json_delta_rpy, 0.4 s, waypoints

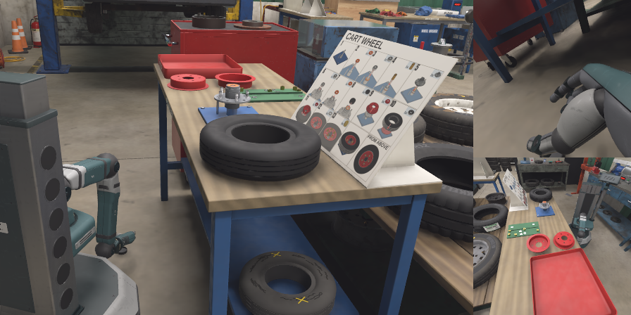R 562 49 121, 68 59 -43, 66 -75 0, 41, tips 15 8 125, 15 85 126, 6 44 75. Base. Camera -992 -846 1261, 90 22 -39, 25 -97 5

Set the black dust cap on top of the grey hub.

{"arm": {"position": {"x": 5.8, "y": 4.8, "z": -88.0}, "rotation": {"roll": 0.4, "pitch": -0.2, "yaw": 0.5}, "thumb": {"thumb_x": 0.0, "thumb_y": -0.5, "thumb_z": -0.1}, "index": {"index_x": 0.0, "index_y": 0.8, "index_z": 0.0}, "middle": {"middle_x": 0.0, "middle_y": 0.0, "middle_z": 0.1}}, "base": {"forward": -0.2, "left": 0.0, "turn_left": 0.0}}
